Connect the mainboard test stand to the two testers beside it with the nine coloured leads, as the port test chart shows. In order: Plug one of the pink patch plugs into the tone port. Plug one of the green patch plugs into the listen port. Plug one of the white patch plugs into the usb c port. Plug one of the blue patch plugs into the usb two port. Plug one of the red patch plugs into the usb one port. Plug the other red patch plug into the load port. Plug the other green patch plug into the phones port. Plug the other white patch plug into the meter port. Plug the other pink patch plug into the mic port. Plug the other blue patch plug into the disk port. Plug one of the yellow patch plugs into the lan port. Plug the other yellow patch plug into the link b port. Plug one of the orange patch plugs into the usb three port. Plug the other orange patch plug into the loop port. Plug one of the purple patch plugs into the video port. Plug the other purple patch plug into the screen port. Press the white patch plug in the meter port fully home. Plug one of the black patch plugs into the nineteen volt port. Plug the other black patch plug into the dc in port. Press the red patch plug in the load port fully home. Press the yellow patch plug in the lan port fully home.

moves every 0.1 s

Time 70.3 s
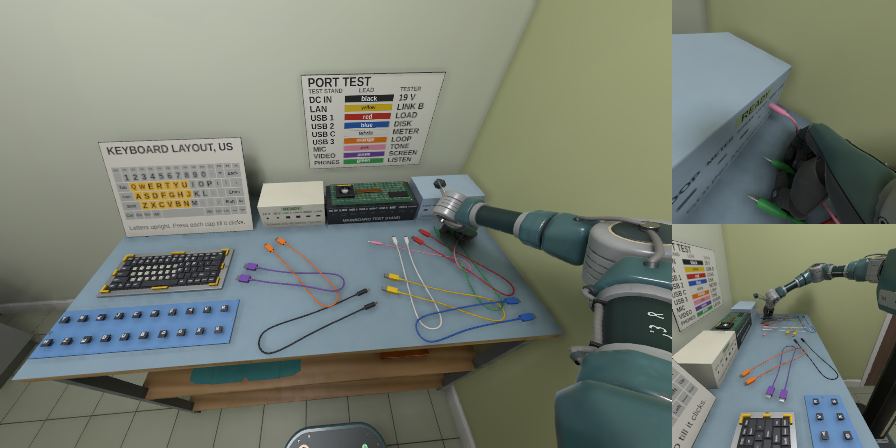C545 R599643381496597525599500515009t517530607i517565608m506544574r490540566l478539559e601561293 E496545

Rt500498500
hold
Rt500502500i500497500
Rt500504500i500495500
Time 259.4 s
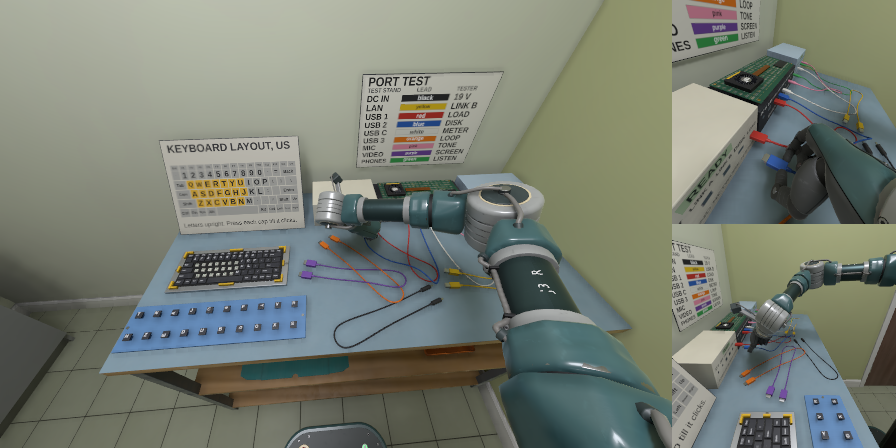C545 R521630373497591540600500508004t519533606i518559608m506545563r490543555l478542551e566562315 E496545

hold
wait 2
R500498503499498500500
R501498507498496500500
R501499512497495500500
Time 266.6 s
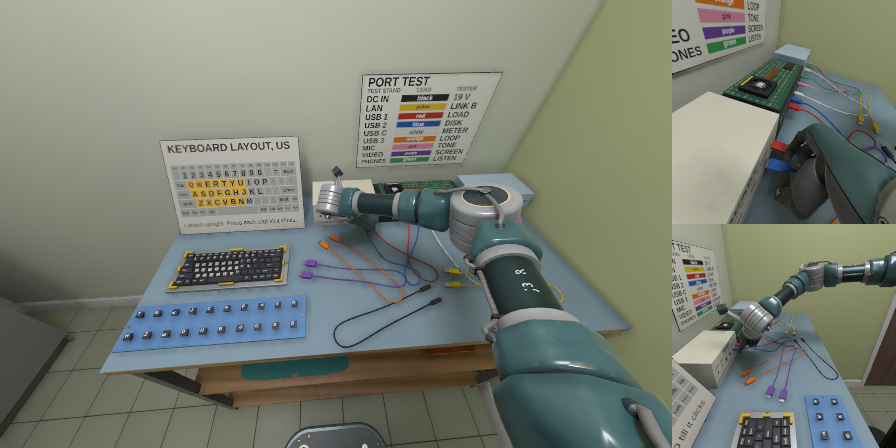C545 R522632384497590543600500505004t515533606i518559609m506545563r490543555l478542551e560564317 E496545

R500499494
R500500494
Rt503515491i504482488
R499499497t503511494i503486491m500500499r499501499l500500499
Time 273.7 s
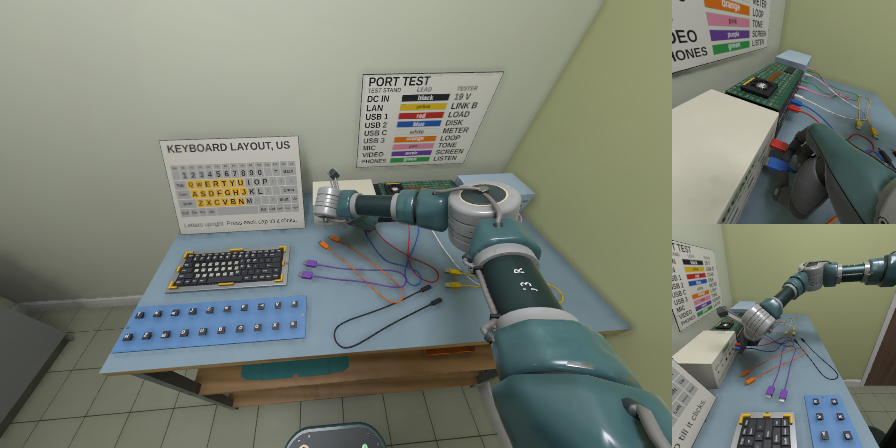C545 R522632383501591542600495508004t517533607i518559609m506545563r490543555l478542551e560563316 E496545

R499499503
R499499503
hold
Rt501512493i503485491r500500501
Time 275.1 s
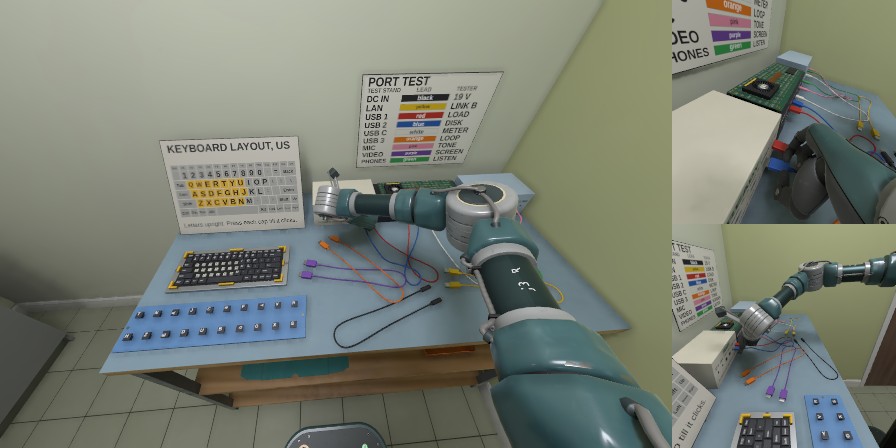C545 R522632384501591542600495508004t515533606i518559609m506545563r490543556l478542551e559563317 E496545

R497499500500501505500
R497499500500501499500
R497500501500501493500
R497500501500501498500
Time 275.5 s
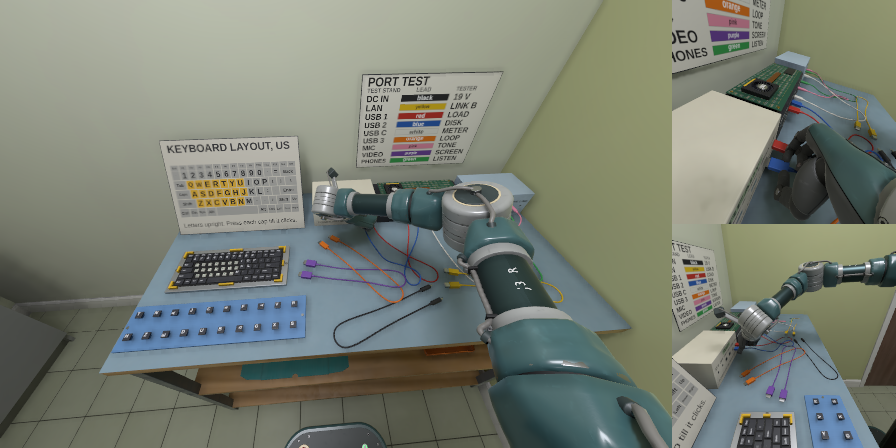C545 R521632384503591541600494507004t515534606i518559609m506545563r490543556l478542551e557563317 E496545

R497499501500500506500
R498499501500500503500
R498500501501501495500
R496500501501501496500
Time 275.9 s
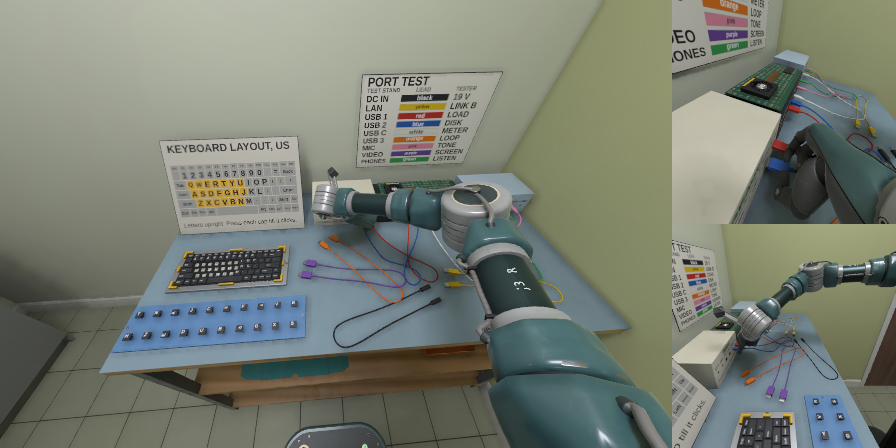C545 R521632384504591542600494505004t516533606i518559609m506545563r490543556l478542551e557564317 E496545

R497499501500500502500
R498499501500500504500
hold
hold
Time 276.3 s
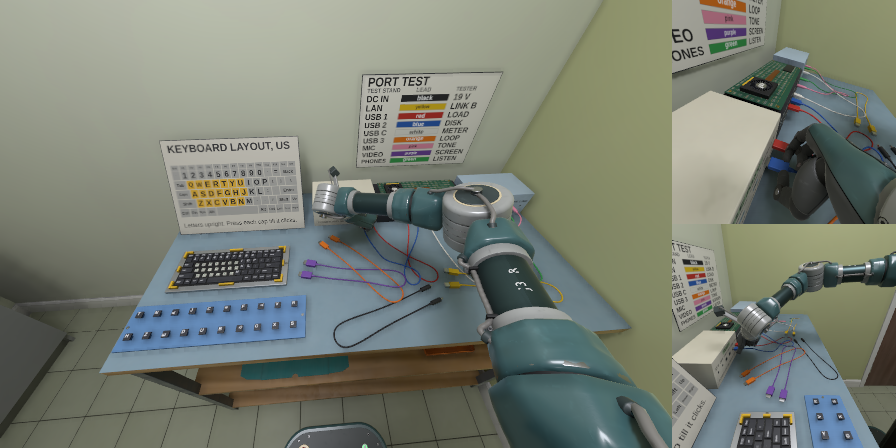C545 R521632384501591542600497504004t516533607i518559609m506545563r490543556l478542551e557564317 E496545

R497500502500501501500
R498500503500502501500
R498499505500502501500
R497499506500502502500
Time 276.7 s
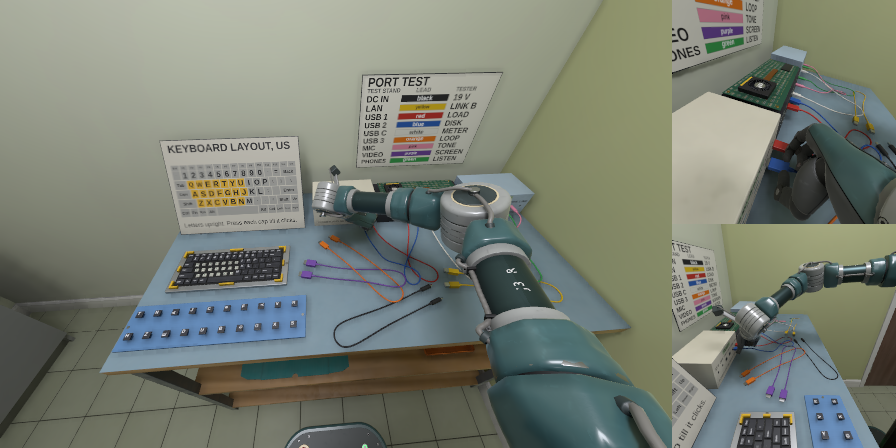C545 R521632385501591541600498502004t515533606i518559609m506545563r490543556l478542551e556564317 E496545

R497499505501501504500
R497499505501500505500
R498500505500500499500
R497500505500500492500
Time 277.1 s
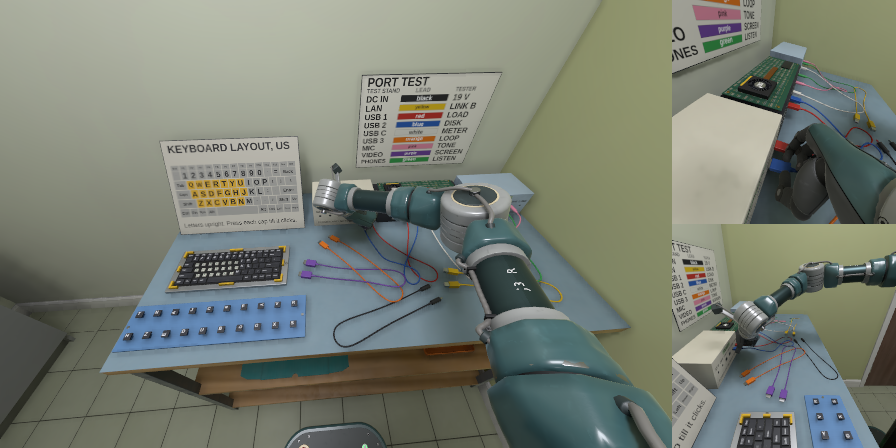C545 R521632386501591541600499500004t513534606i518560609m506545563r490543556l478542551e556564318 E496545

R497500505500500498500
R497499505501500507500
R498499505501500506500
R498499506500500499500
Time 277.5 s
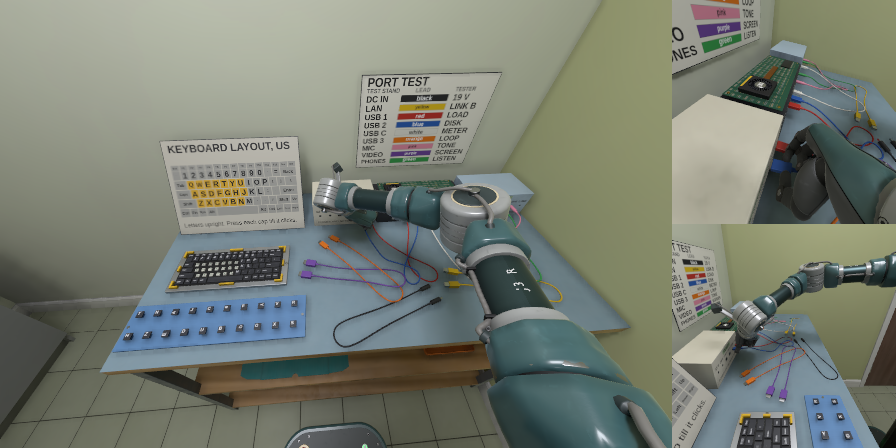C545 R521632387499591541600502499003t513534606i518560609m506545563r490543556l478542551e556564318 E496545

R496500505500500497500
hold
hold
R498499502
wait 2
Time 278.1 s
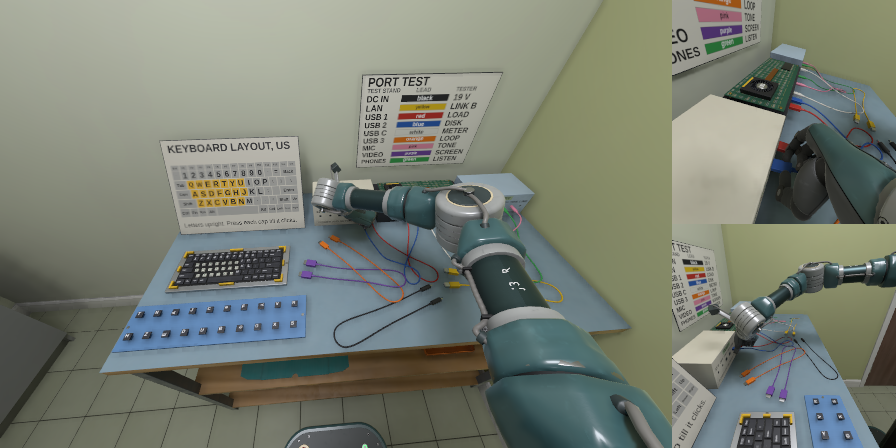C545 R521632387501591541600499499004t513534606i518560610m506545563r490543556l478542551e554564318 E496545

R498500501500498500500
R499500500500496500500
R500500499500495500500
R500500498500495500500
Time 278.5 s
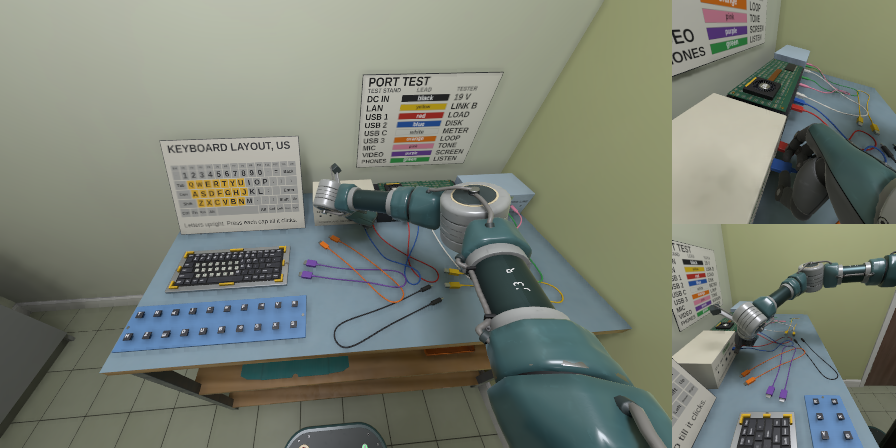C545 R521632387500591541600499503004t514534606i518560610m506545563r490543556l478542551e556564317 E496545

R500500498t507520488i505477483
hold
hold
R499500499t503511495i502487493
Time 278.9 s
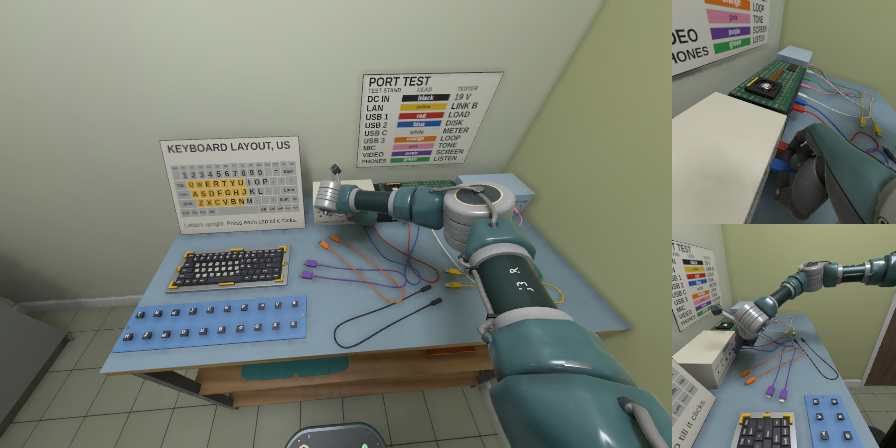C545 R521632386499591541600499506004t515533607i518559609m506545563r490543556l478542551e558563317 E496545

R498500500t499500500i500500501
Rt499499500i500501500
R499498499t499498500i500502500
R499491498t500497500i500502499
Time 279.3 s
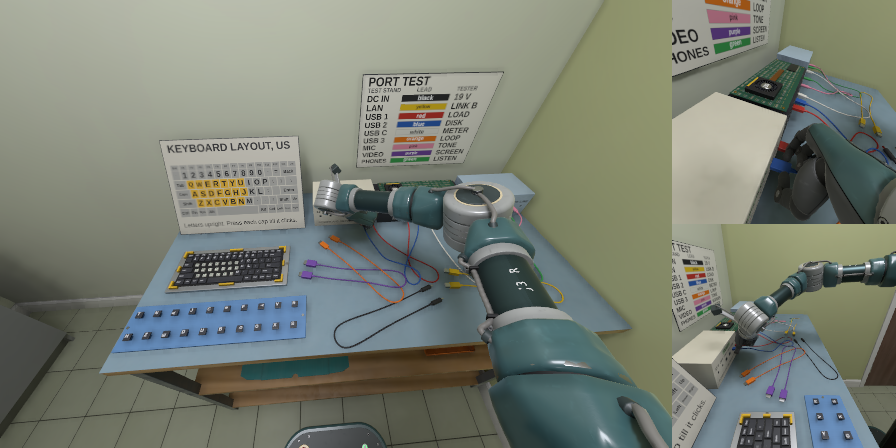C545 R521632386498591541600499506007t514532607i518561610m506545563r490543556l478542551e558563317 E496545

R502482494500499500500t500497501i500503500
R511479483501494500500t502496500i500505499m500499504r500498503l500498502
R524483473501488500500t502499500m500499506r500499503l500499503
R540491467500479500500t502500499i499501498m500500506r500498506l501498505
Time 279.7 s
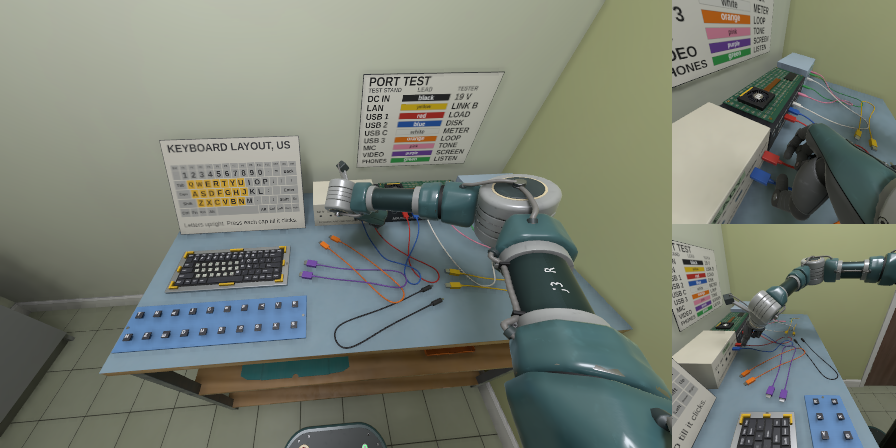C545 R528624379493591541598499517012t516528607i518566609m506544567r490542559l478541554e569558314 E496545

R551497466499473500500m500500506r500499504l500499504
R555501465499470500500t501500500m500500505r500500504l500500503
R554501465500469500500t501500500m500499504r500500502l500500502
R553500465500469500500m500500502r500500502
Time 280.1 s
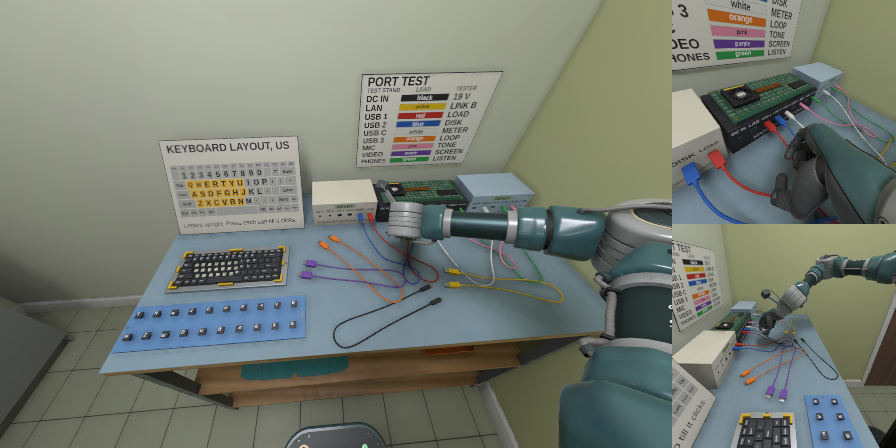C545 R549625365477591534582500557011t517529606i517565608m506543573r490541564l478540558e600554294 E496545

R554500465500470499500r500500502l501500501
R554500465500470499500m500500501r500500502l501500501
R553500466500470500500r500499501
R548500470500473500500r500499501l500499501
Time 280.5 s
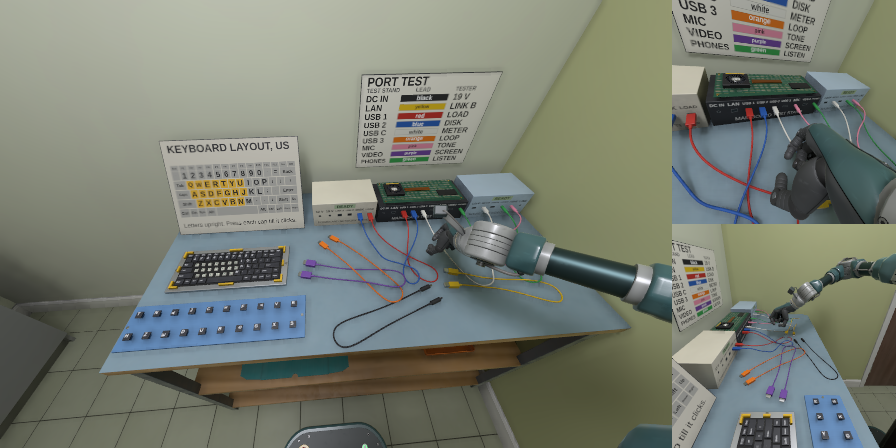C545 R570625351465591521551500586011t517529606i517566608m506543574r490540566l479540559e621555261 E496545

R541500475500477500500
R536500478500479500500
R534500479500481500500
R533500480501482499500
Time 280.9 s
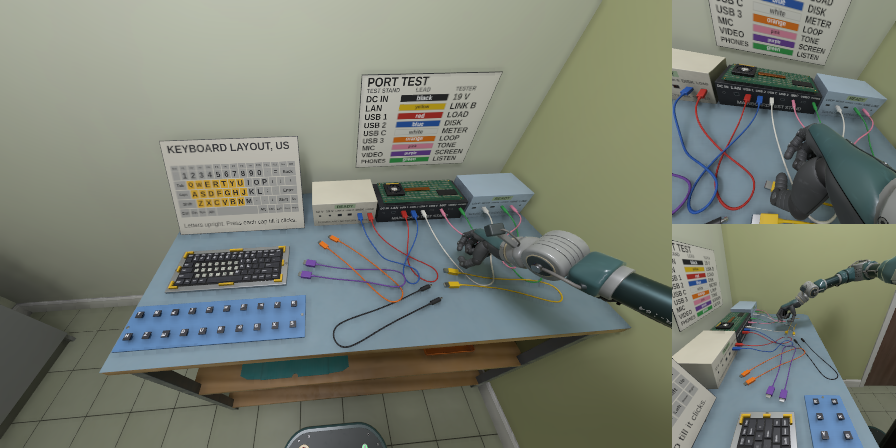C545 R585625342460591510525501597011t517529606i517566608m506543574r490540566l478539559e625557240 E496545

R530501481501483499500
R521507486500488500500e499504487
R511511492500493500500e500503497
R503509497e500501501
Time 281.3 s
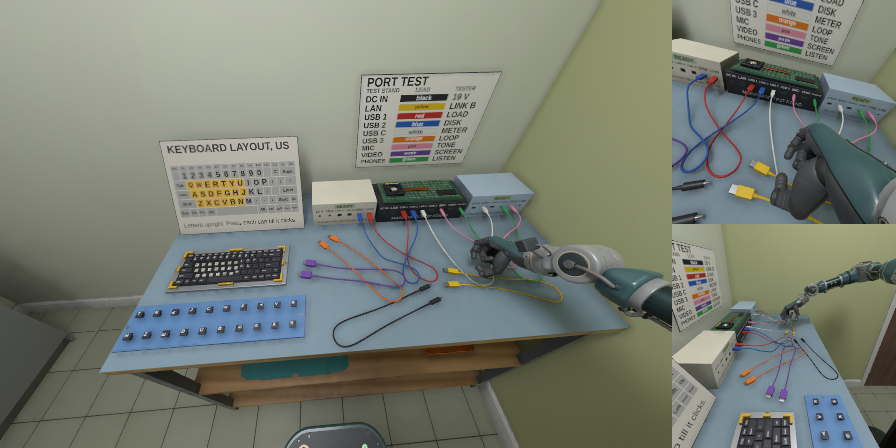C545 R593629337460591504510500599011t517529606i517566608m506543574r490540566l478539559e625559234 E496545

R500504498500498499500e500500501
R498500499e500501500
R498499499500500500500
hold
hold
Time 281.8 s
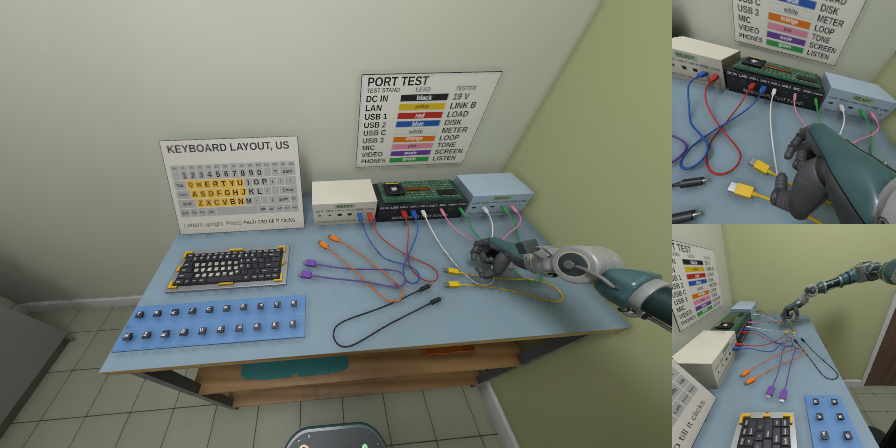C545 R593629337460591504509500600011t517529606i517566608m506543574r490540566l478539559e625559234 E496545

hold
hold
R498499498
hold
R498499499
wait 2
R498501499
R494506500502500500500
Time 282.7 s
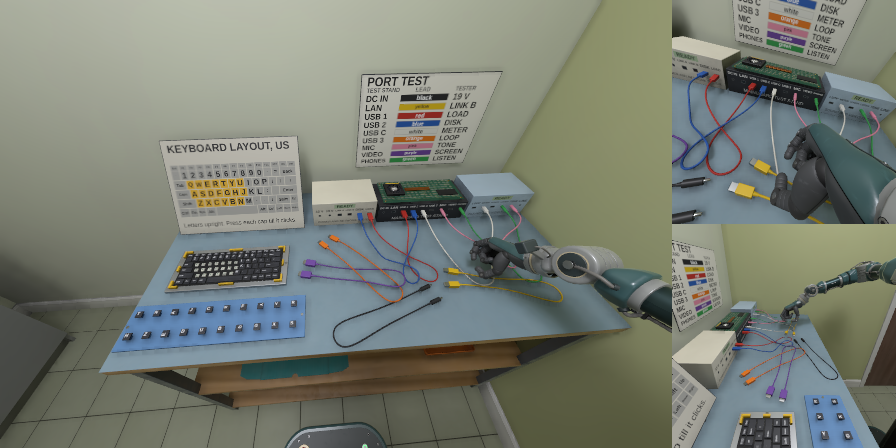C545 R593629337460591504509500600011t517529606i517566608m506543574r490540566l478539559e625558234 E496545

R490512503503499500500
R487517506505499499500
R485521507506499499500
R487522504505500499500
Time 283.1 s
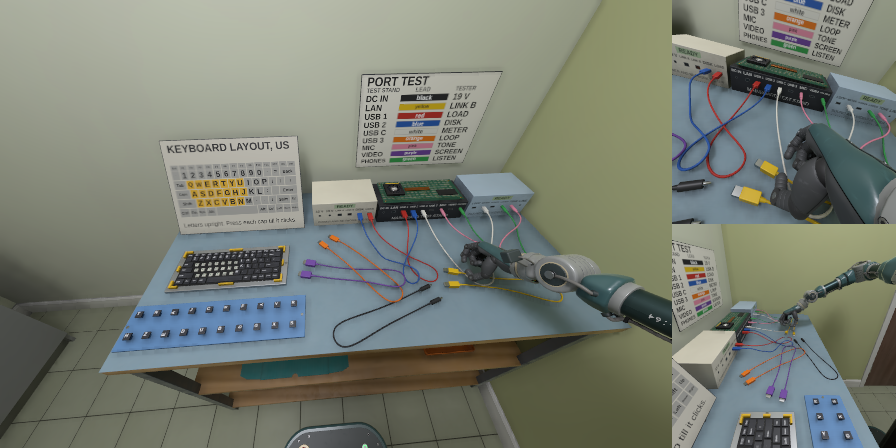C545 R589636340460591509508494600011t517529606i517566608m506543574r490540566l478539559e625558239 E496545

R491520502503500500500
R495515501
R497512499
R498506499
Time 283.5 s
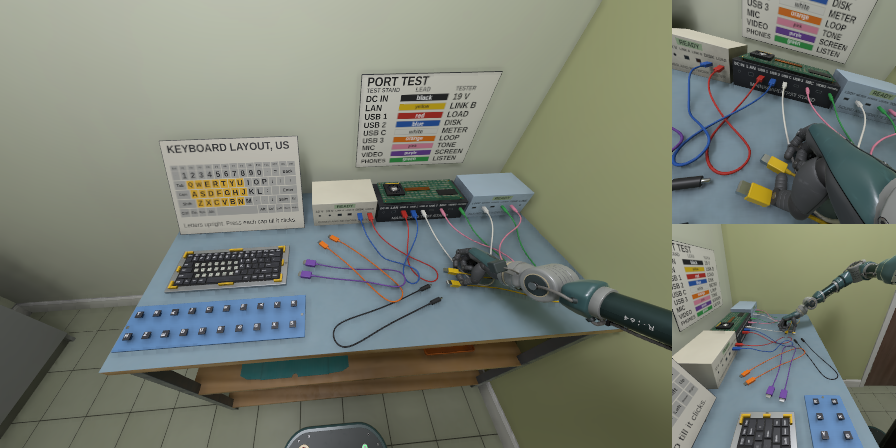C545 R587643341460591511508492599011t517529606i517566608m506543574r490540566l478539559e625558244 E496545

hold
Rt500499500
hold
Rt499499500
hold
R497501498
R497500497t499500501
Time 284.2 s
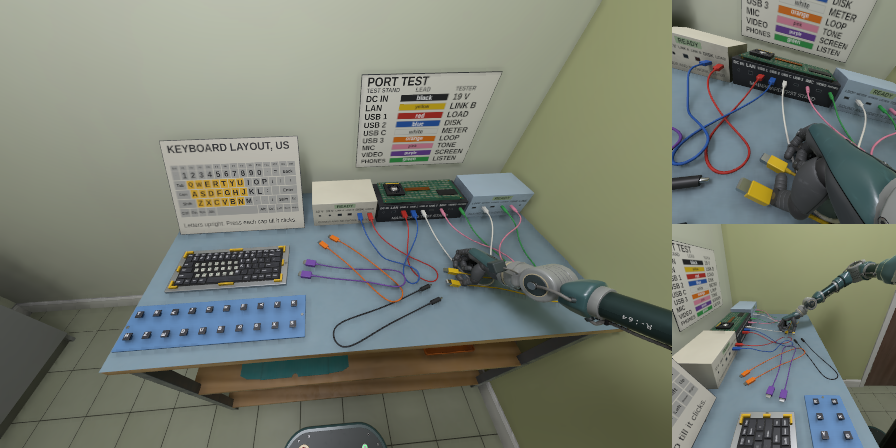C545 R587643341460591511508492599011t518528606i517566608m506543574r490540566l478539559e625558245 E496545

R496500496
Rt499499501
hold
hold
Rt500504500i500495500
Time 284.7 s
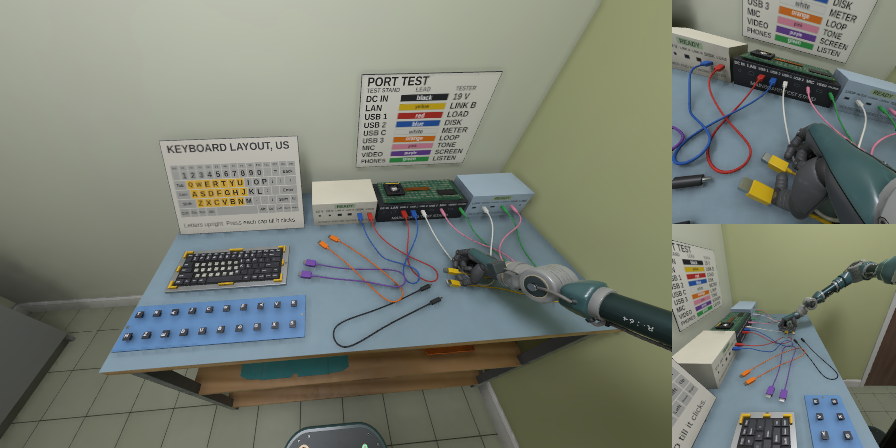C545 R587643340460591511508492599010t517529606i517566608m506543574r490540566l478539559e625558244 E496545

Ri501495500
Ri501495500
Ri501495500
Rt500503500i500495500
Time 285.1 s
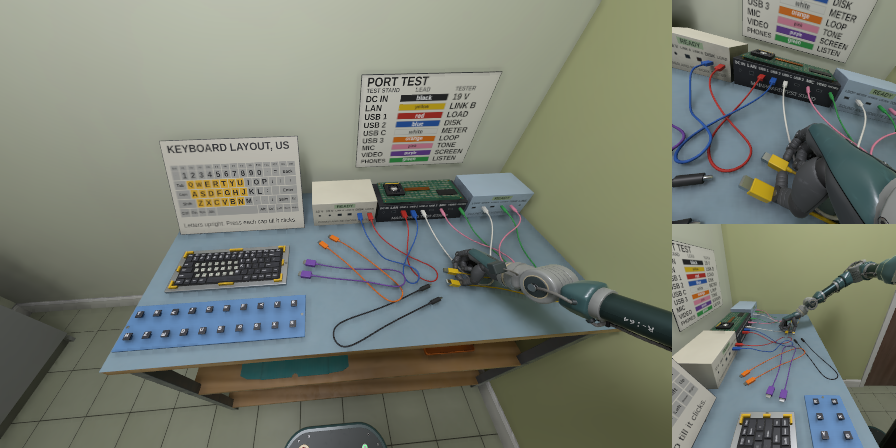C545 R587643340460591511508492599005t517531607i518561608m506543574r490540566l478539559e625558244 E496545

Rt501500500i500499500
Rt501507496i501493496m500500499r500500498l500500499
Rt502515492i503486492m500500497r500500497l501500497
Rt502519489i504483489r500500497
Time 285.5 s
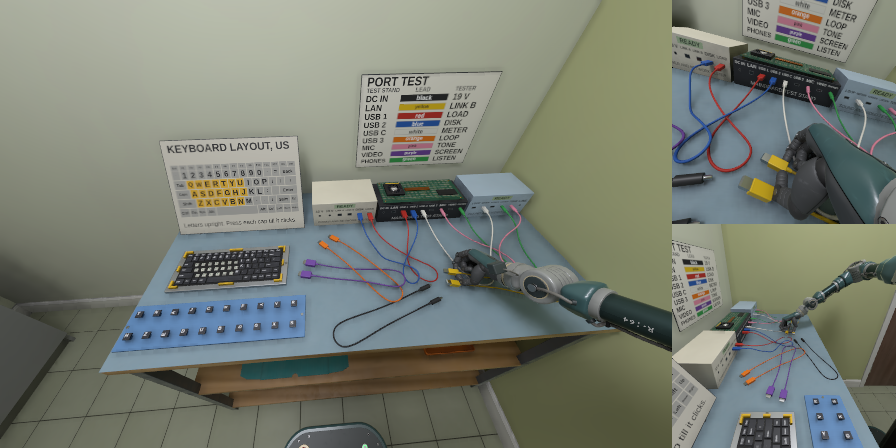C545 R587643340460591511508492599004t518532606i518558608m506543573r490540565l479539558e625558244 E496545

Ri504483489m500500497r500500497l501501497
Rt502519489m500500497r500500497
Ri504482489m500500497r500500497l500501498
Rt502519489m500500497r500500497l500500498
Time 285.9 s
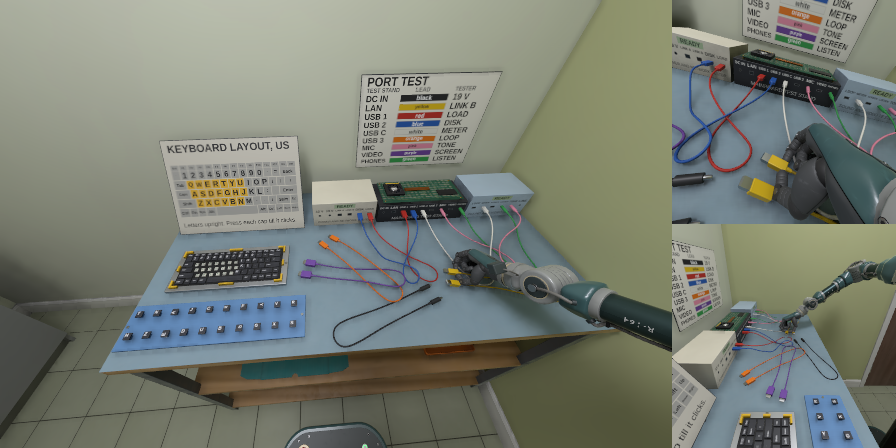C545 R587643340460591511508492599003t518533607i518558608m506543569r490540561l479540555e625558244 E496545

hold
Rm500500497r500501497l500501498
hold
R497497500m500500497l500501498
R497490500m500501498r500501499
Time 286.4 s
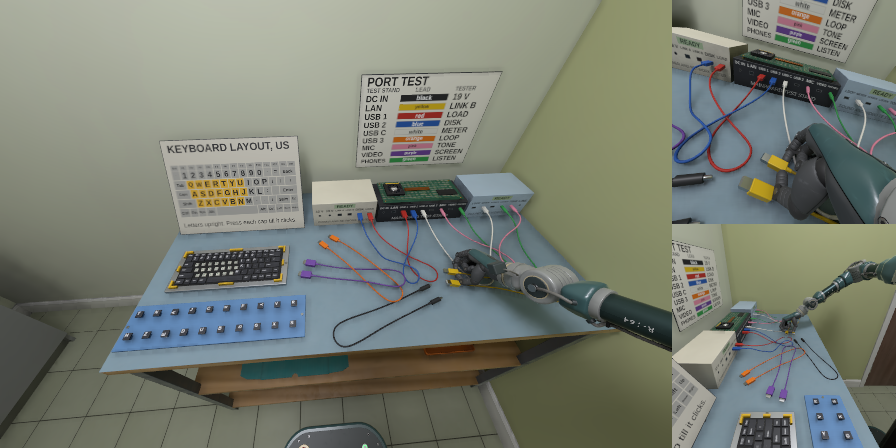C545 R587643340460591511508492599003t518533607i518558608m506543565r490541557l479541552e625558244 E496545

R497480500499500500500
R498470498496500500500t501516491i503485491m500501499r499501499l500501499
R493464500495503501500t501511494i502489494m500501498r499501499
R488464505494510501500
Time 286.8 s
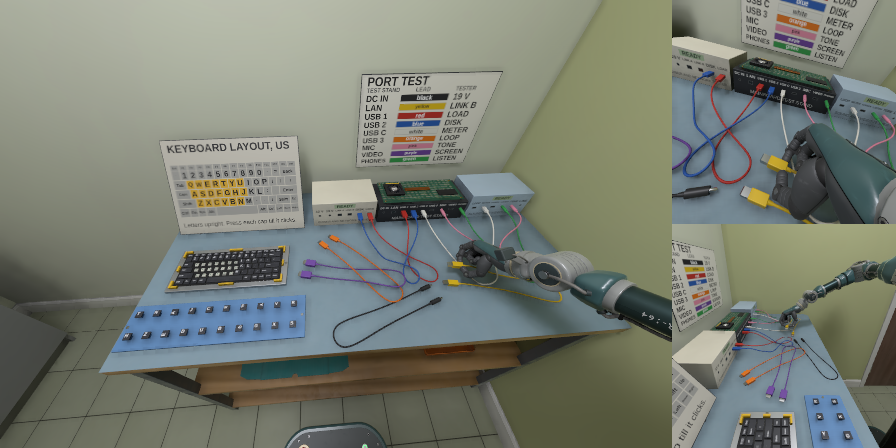C545 R586632340460591507510496599004t517533607i518558608m506545563r490542556l478542551e625558239 E496545

R483473510495516500500t501510495i502490495r500501499
R480486512497520500500t501512494i502489494m500500501
R479496513499522500500t502514493i503487493r500501500
R477499515500525500500t502515491i503485491
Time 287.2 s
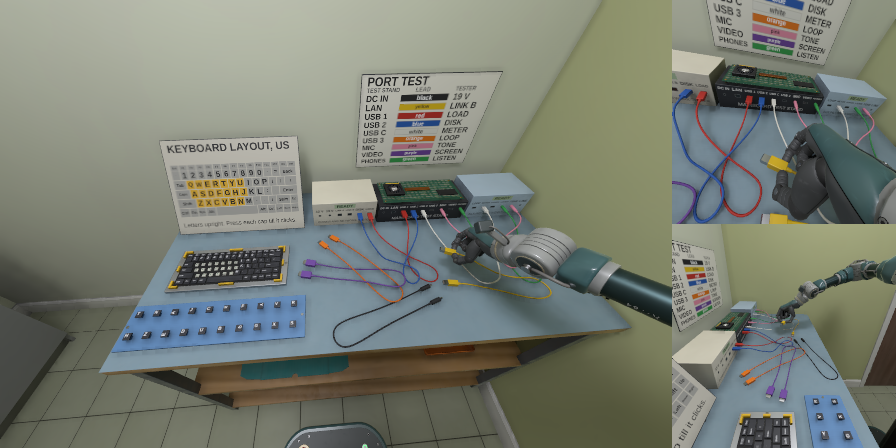C545 R579625345462592513535501594004t517533607i519558609m506545563r490543556l478542550e625557245 E496545

R473499518500529500500t502517490i502484489
R470498520501532501500t503518489i501483488
R469498521501533500500t503519489i502482488
R469499521500533500500
